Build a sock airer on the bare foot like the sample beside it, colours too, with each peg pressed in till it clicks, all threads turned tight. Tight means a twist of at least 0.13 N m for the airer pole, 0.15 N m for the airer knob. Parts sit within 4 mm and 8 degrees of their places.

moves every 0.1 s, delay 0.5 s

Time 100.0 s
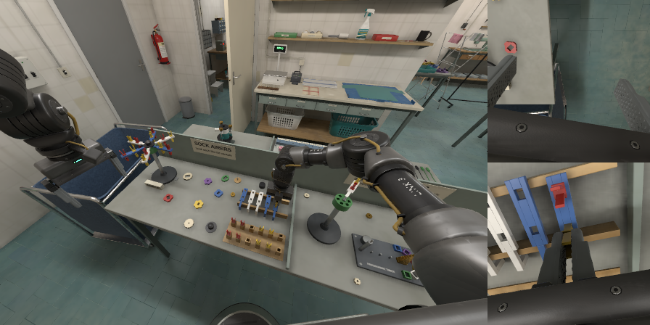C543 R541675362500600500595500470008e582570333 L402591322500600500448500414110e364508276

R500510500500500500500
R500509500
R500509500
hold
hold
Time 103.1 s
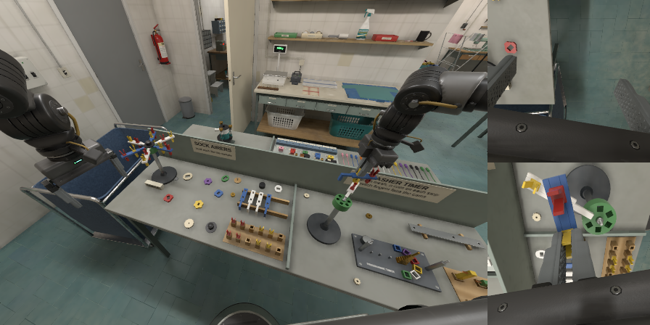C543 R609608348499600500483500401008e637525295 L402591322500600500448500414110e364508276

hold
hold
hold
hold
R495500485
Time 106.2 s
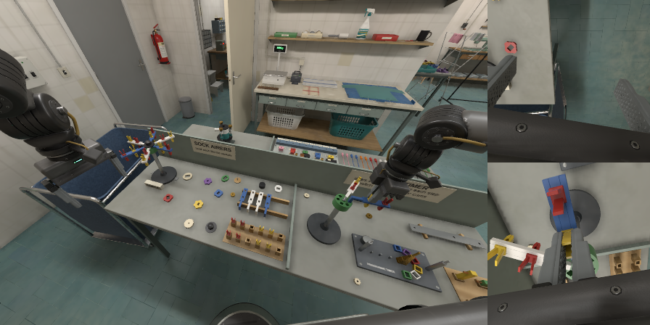C543 R613623332500600500470500404008e645535285 L402591322500600500448500414110e364508275

R500506500
R500505500
R500505500
hold
R500501500
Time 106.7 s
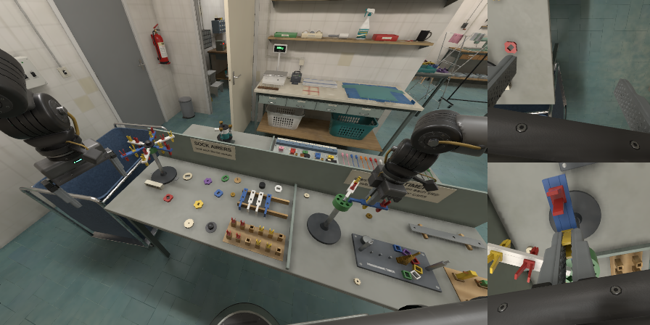C543 R613626332500600500470500404008e645536286 L402591322500600500448500414110e364508275

hold
hold
R500501500500500500516
hold
hold
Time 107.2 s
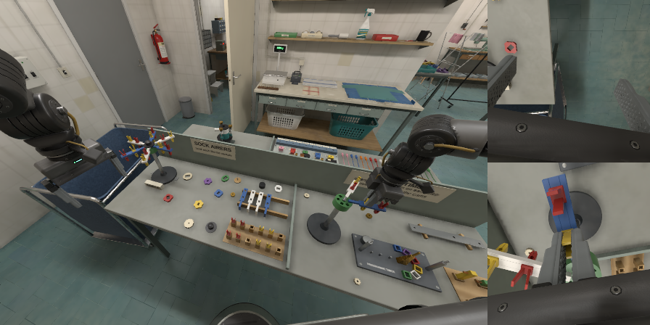C543 R613628332500600500471500404008e645537287 L402591322500600500448500414110e364508275

hold
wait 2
R500489500
R500470500
R488463500
R466471500
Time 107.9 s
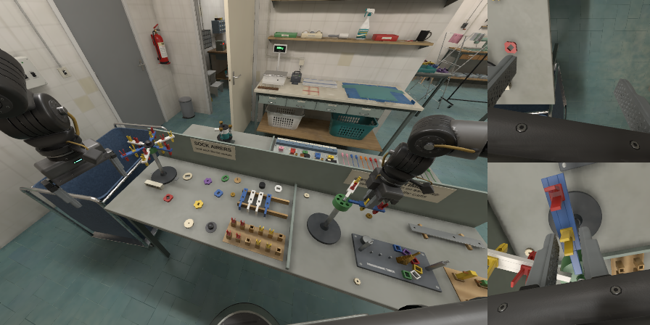C543 R613628332500600500470500404024e645537286 L402591322500600500448500414110e364508275

R448487502e476479529
R440504504e468483539
R440518504
R442526503
R444530502
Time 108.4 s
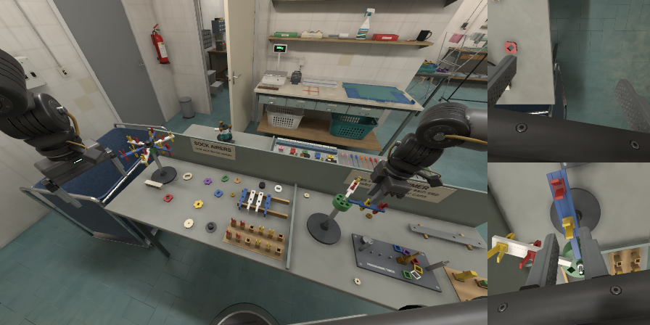C543 R609618333500600501470501404024e643531287 L402591322500600500448500414110e364508276

R445531502e456511542
R444531502e453512540
R444530502
R443530503
R443530503
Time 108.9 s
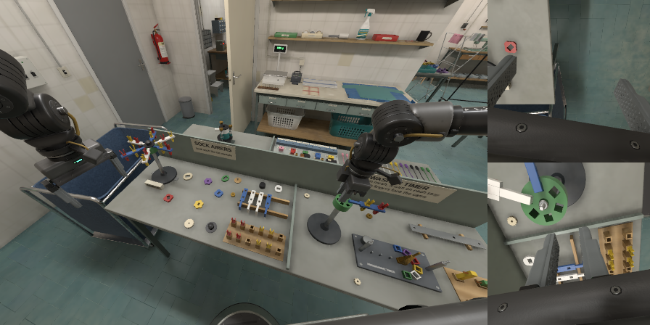C543 R580623334501600500470500404024e626529309 L402591322500600500448500414110e365508275

R444530502500501501500
R445530502e444524520
R446530502e442523515
R444530503
R444529503
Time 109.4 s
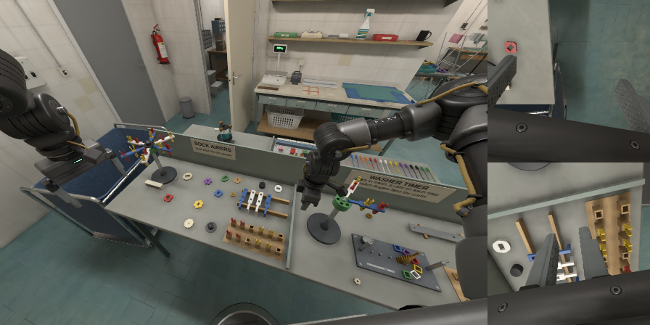C543 R554637336501600500470500404024e604536325 L402591322500600500448500414110e364508275

R445528503
R448528502
R455525501e452523496
R468520501
R483515501
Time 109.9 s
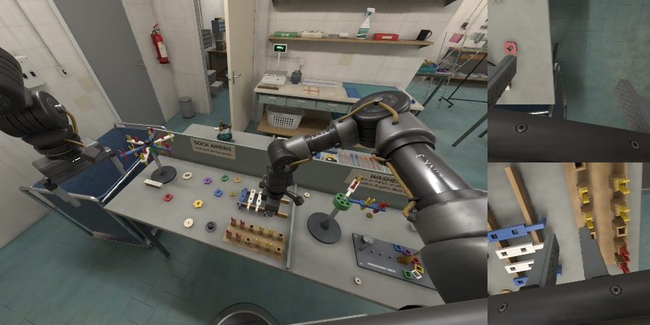C543 R525652338500600500470500405024e574547336 L402589322500600500448500414110e364507275

R494511500
hold
hold
hold
hold
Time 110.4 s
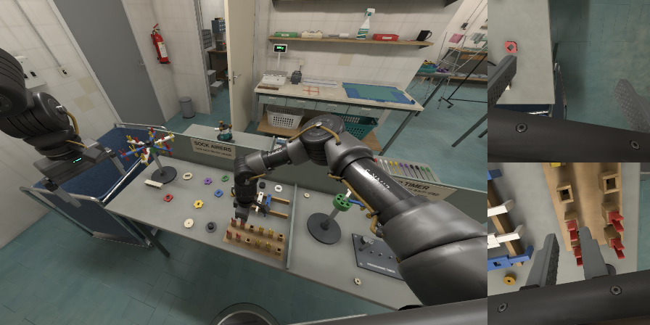C543 R501667339500600500470500405024e550561335 L402591322500600500448500414110e365508275

R500510500
R500519500
R500520500
R501514500
R501509500
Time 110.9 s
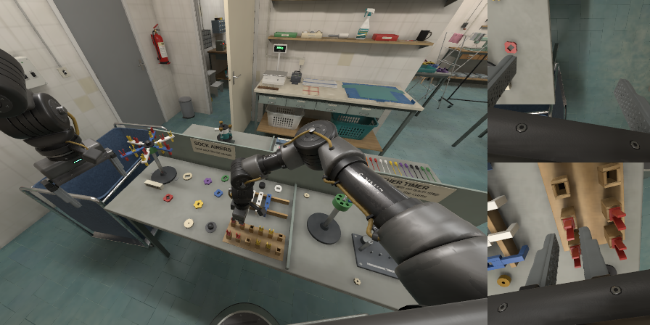C543 R499669339500600500470500405024e548564335 L402591322500600500448500414110e364508275

R500507500500500500476
hold
R500501500
hold
hold
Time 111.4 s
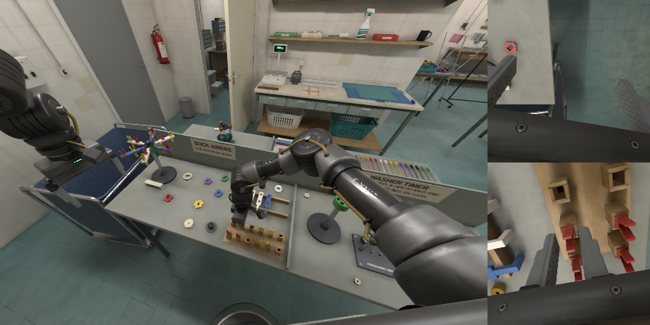C543 R499677339500600500470500405024e547570333 L402591322500600500448500414110e364508275

hold
R500499500
R500492500
R500484500
R500473500e503477504
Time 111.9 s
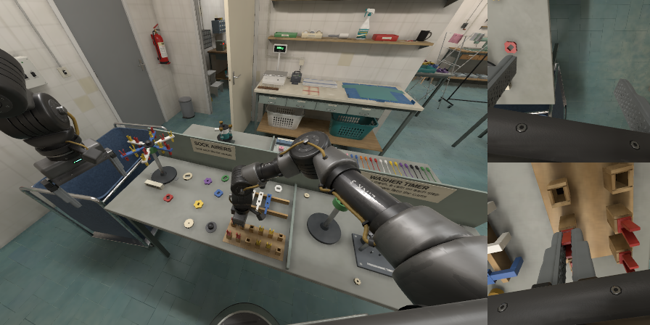C543 R499678339500600500470500405008e547571333 L402591322500600500448500414110e364508275

R503468502500498500500
R514472514500483499500
R526481528500467499500
R534491538499458500500
R536498541499454500500e524493503
R537502540500453500500e524503502 Le501500500
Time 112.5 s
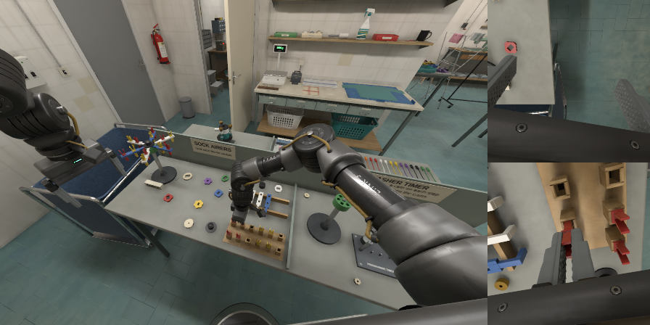C543 R499670339499600500470500405008e548566334 L402591322500600500448500414110e364508275

R537502540501452500500e522507502
R536501540501453501500e519506501
R535504538501454500500e516513500
R531502534501460500500e512513500
R524502527500468500500e504510500
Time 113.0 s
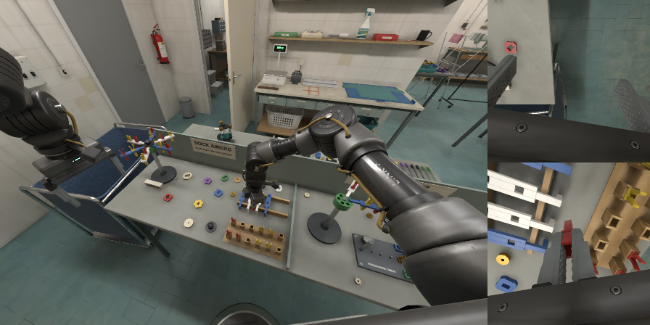C543 R515662357500600499541499409008e559555336 L402589322500600500448500414110e364507275

R516505517500479500500e500508500
R507509508501489500500e498510500
R502508503501496500500e498508500
R500505501e498506500
Re500504500
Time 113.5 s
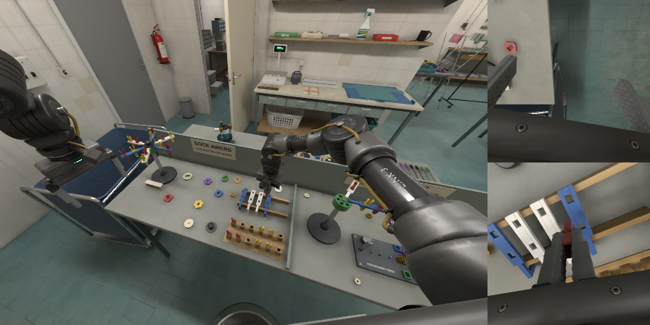C543 R531665374500600500589500455008e566561336 L402591322500600500448500414110e364508275

R501500500
hold
hold
hold
hold
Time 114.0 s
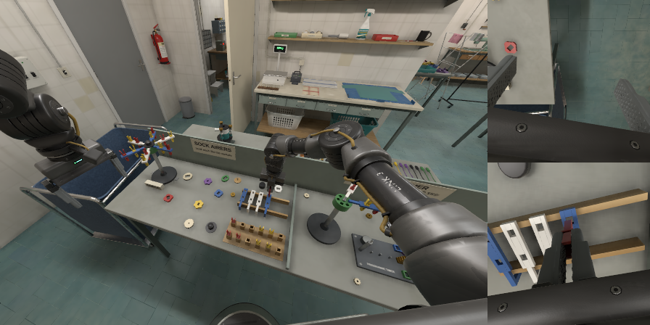C543 R534668377500600500595500469008e566565336 L402591322500600500448500414110e364508276

hold
R499501499
R499503498
R500505498
R500505500
R500506500
R500506498
R500505496
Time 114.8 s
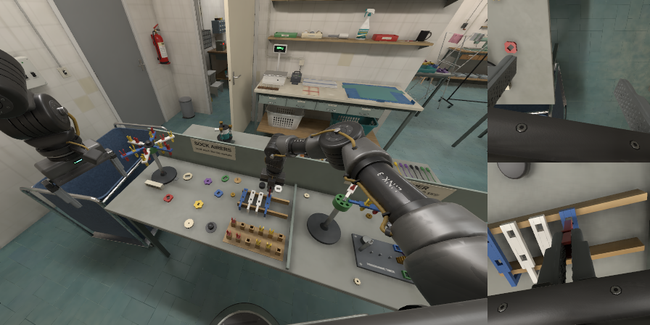C543 R534668377500600500595500469008e566565336 L402591322500600500448500414110e364508275

R499503496
R499504497
R500505498
R500506499
R500506500
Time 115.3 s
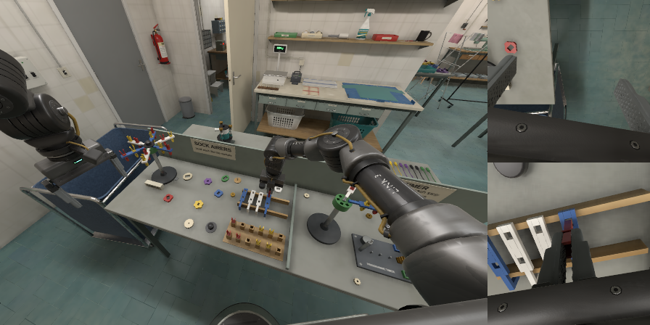C543 R534671377500600500595500469008e565567335 L402591322500600500448500414110e364508275

R500506500
R500507500
R500507500
R500507500
R500507500
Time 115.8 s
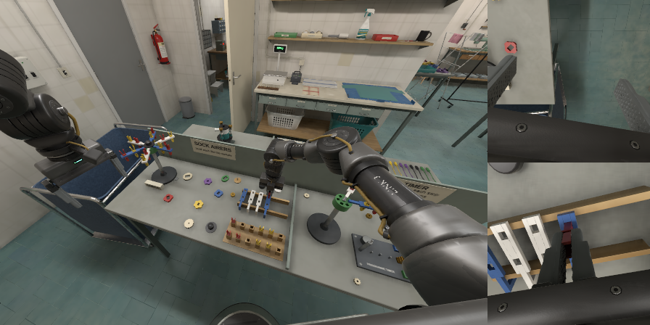C543 R534674376500600500595500469008e565569335 L402591322500600500448500414110e364508275

R500508500
R500508500
R500509500
R500508500
R500507500
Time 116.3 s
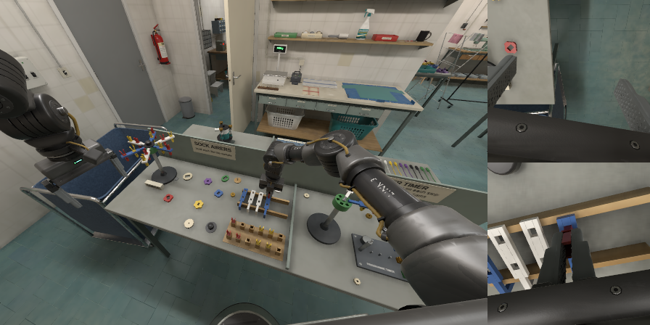C543 R534677376500600500595500469008e564571335 L402591322500600500448500414110e364508276

hold
hold
hold
R500502500
R500500500500500500516
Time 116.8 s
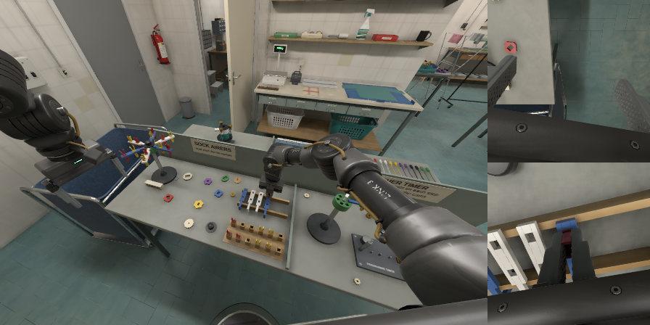C543 R534679376500600500595500469008e563573334 L402591322500600500448500414110e364508276

hold
hold
hold
R500496500
R500480500
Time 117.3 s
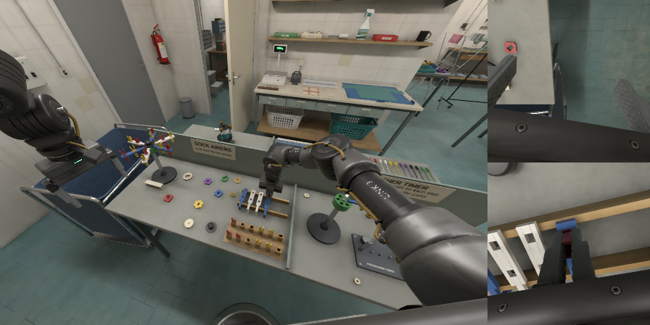C543 R533680376500600500595500469013e563573334 L402591322500600500448500414110e364508276

R500464497500502500500
R499465482500517500500
R499478465499533500500
R498490455499542500500
R497498452500546500500e526508496
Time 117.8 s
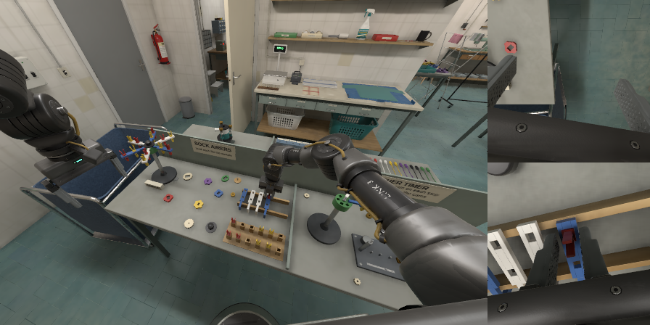C543 R533678376500600500595500469024e563573334 L402591322500600500448500414110e364508275

R497502451499547500500
R497502451499547500500
R497502452499546500500
R497503452499546500500e509514495
R497502458500541500500e502503499
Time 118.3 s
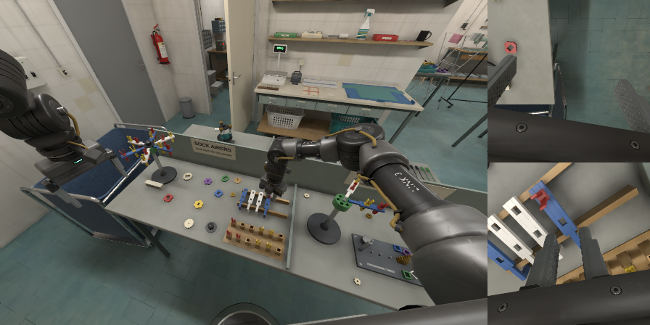C543 R532666359500600501565500424024e579566334 L402591322500600500448500414110e364508276

R497502465500534500500e498502500
R498505477499522500500e498506499
R499508488499511500500e499506499
R500506496499504500500e500505499
Re499501500
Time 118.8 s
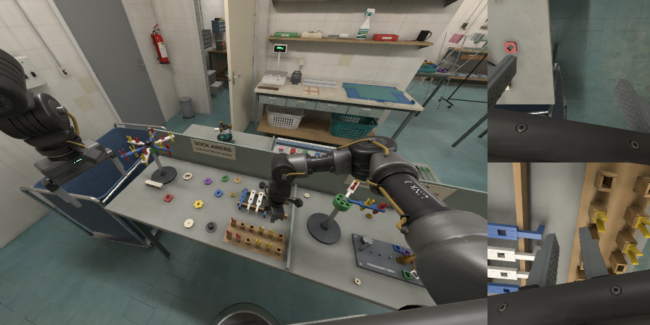C543 R530667335500600501490501400024e585572332 L402591322500600500448500414110e364508275

hold
R500500500
hold
R500506500
R501515500
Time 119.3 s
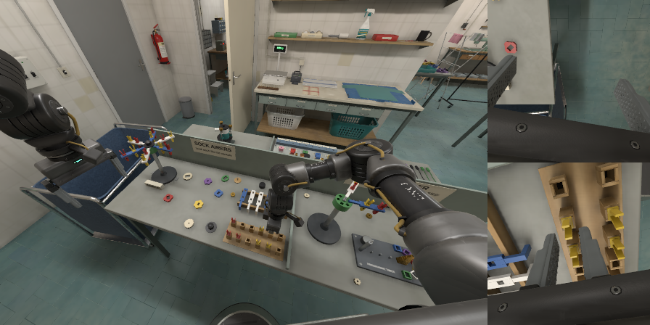C543 R530669328500600500469500405024e585575331 L402591322500600500448500414110e364508275

R501519500
R501517500
R500512500
R500508500
R500505500501500500476
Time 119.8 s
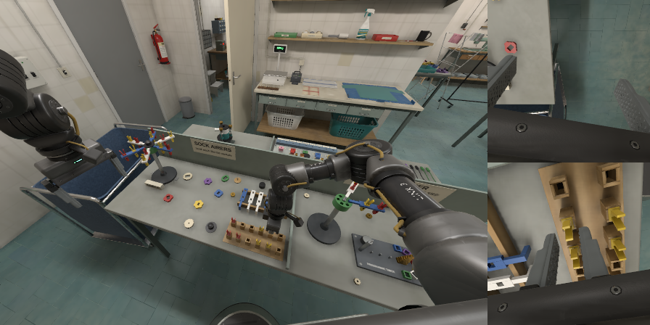C543 R530672329500600500470500405024e584576331 L402591322500600500448500414110e364508275

hold
hold
hold
hold
hold
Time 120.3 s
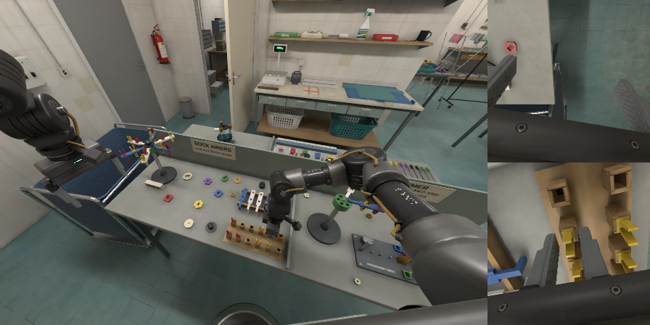C543 R530678329500600500470500405024e584581330 L402591322500600500448500414110e364508275

R500496500
R500488500
R500478500
R500469500
R500470507499491500500
R500476521499474500500
